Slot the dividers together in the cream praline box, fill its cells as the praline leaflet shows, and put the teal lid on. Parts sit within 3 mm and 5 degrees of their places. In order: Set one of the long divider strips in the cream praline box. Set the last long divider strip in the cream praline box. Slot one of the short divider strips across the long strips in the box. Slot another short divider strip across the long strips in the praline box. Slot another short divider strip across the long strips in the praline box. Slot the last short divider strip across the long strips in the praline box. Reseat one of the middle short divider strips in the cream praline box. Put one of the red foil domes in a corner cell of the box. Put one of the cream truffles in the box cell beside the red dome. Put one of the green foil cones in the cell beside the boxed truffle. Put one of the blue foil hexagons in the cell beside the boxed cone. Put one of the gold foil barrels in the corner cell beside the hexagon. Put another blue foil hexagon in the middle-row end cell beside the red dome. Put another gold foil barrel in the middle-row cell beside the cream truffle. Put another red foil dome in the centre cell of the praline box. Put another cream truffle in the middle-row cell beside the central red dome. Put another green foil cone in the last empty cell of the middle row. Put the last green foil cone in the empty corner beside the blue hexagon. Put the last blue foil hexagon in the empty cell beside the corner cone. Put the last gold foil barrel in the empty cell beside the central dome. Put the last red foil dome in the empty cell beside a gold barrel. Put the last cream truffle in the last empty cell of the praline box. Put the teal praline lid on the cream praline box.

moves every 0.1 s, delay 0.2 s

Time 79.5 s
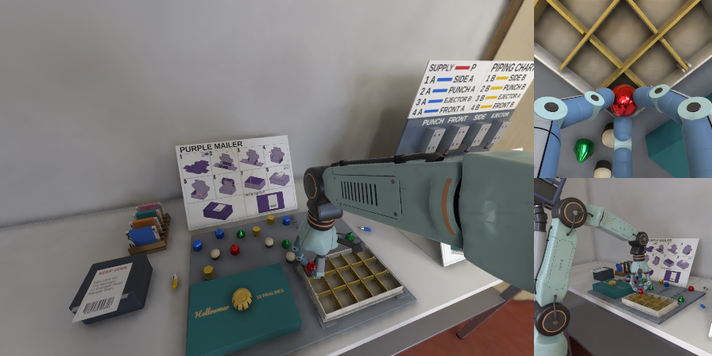C530 R530612332500600500415500447021t500482646i517510646m484509646e550517253

Rt500503499i496498499m503498499
Rt500501500i499500500m501500500
Rt500498500i502501500m498501500
Rt500496500i504502500m496502500
hold
Rt500496500i502501500
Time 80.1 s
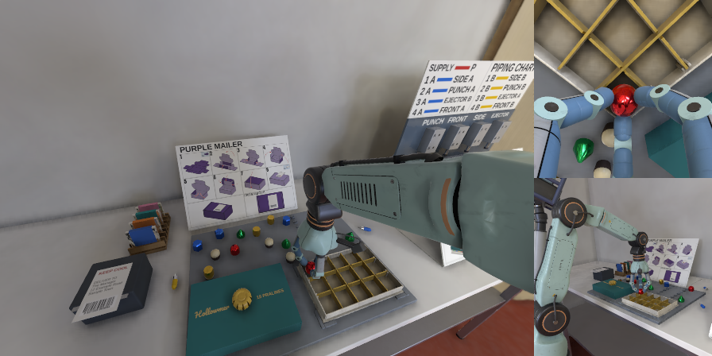C530 R530612332500600500415500447024t500481647i518511647m483510647e550517253

hold
Rm499501500
hold
hold
R496496503t500493500i506504500m494504500
R490491508
